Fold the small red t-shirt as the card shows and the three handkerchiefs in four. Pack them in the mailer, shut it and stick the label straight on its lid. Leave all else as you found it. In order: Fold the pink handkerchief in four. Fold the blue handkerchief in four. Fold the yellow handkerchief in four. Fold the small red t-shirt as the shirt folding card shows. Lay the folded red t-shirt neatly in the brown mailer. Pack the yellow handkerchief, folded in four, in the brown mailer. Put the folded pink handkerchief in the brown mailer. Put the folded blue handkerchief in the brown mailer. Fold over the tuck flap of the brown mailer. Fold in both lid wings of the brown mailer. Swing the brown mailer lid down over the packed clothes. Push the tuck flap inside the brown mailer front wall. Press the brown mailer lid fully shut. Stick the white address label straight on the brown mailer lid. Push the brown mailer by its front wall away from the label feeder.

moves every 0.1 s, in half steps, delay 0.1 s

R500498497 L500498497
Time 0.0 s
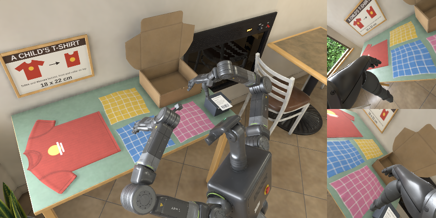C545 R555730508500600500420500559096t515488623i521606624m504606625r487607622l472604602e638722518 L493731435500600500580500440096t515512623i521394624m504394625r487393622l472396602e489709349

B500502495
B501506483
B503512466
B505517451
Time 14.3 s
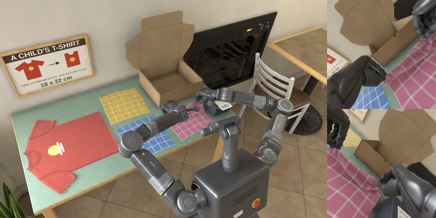C545 R564769532479595524436468570000t515549621i521555625m505554624r488550622l472552609e669743495 L521769507489595531530532410000t515455624i522447627m504451625r488453622l472451609e474727416

R510496481505500506500 L510494481508500503500
R505498488503500503500 L505498488
hold
L500500497
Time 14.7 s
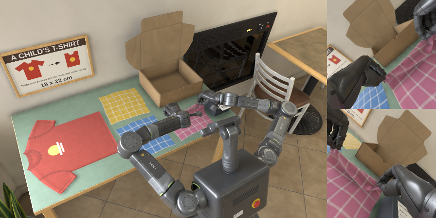C545 R565769529475593527437463568000t515549621i521555625m505554624r488550622l472552609e671744493 L523769504488593535529538412000t515455624i522447627m504451625r488453622l472451609e473727416

hold
R499498496 L500498497502500499500
hold
hold
hold
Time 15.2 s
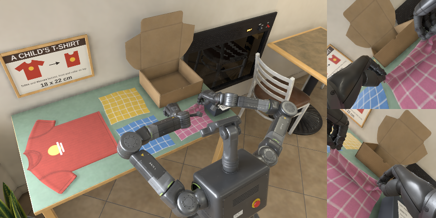C545 R565769529475593527437463568000t515549621i521555625m505554624r488550622l472552609e671744493 L523769504488593536530538412000t515455624i522447627m504451625r488453622l472451609e473727416

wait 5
Re497524505
Re492540509
Re489542509
Re491542508
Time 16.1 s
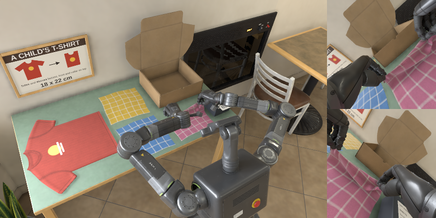C545 R565769529475593527437463568000t515549621i521555625m505554624r488550622l472552609e670751494 L523769504488593536530538412000t515455624i522447627m504451625r488453622l472451609e473727416

Re488542508
Re485544507
R499498498e482544507
Re481546506
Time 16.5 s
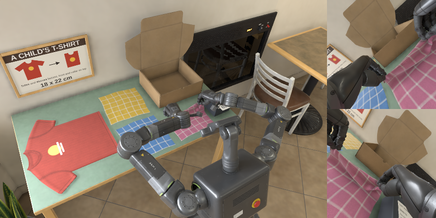C545 R565769529475593527437463568000t515549621i521555625m505554624r488550622l472552609e667760496 L523769504488593536530538412000t515455624i522447627m504451625r488453622l472451609e473727416

Re478550506
Re476552505
Re471554504
Re467556502
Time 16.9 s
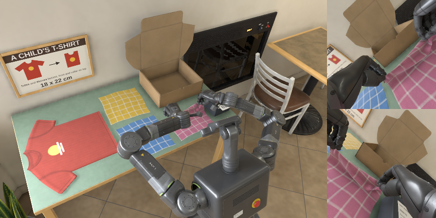C545 R565769529475593527437463568000t515549621i521555625m505554624r488550622l472552609e662770497 L523769504488593536530537412000t515455624i522447627m504451625r488453622l472451609e473727416

Re462556502
Re456560501
Re451562498
Re448558495
